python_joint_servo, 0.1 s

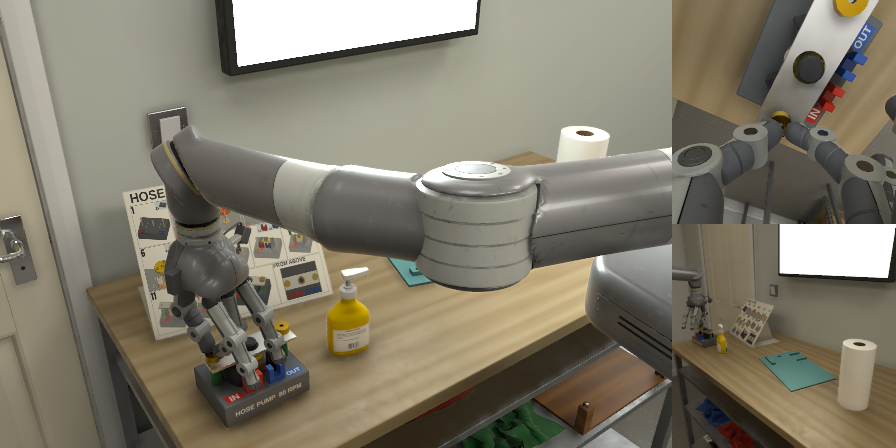R joints -90 88 -82 71 54 100 136, 452 556 952, 0 0 -100, -84 -54 0, 1, tips 0 -14 176, 30 95 176, 0 11 178, -30 96 176. Torso joints 873. Base. Camera -308 716 1535, 80 -38 -46, -44 -90 -1
arm.servo_j([-1.577, 1.528, -1.437, 1.242, 0.944, 1.754, 2.377])
arm.gripper.move(0.001)
arm.move_thumb(0.000, -0.014, 0.176)
arm.move_index(0.030, 0.095, 0.176)
arm.move_middle(0.000, 0.011, 0.178)
arm.move_ring(-0.030, 0.096, 0.176)
torso.move(0.873)
base.move(0.000, 0.000, 0.000)

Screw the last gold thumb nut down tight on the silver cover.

arm.servo_j([-1.578, 1.566, -1.489, 1.233, 0.972, 1.805, 2.742])
arm.gripper.move(0.000)
arm.move_thumb(0.000, 0.000, 0.169)
arm.move_index(0.030, 0.094, 0.176)
arm.move_middle(0.000, -0.010, 0.168)
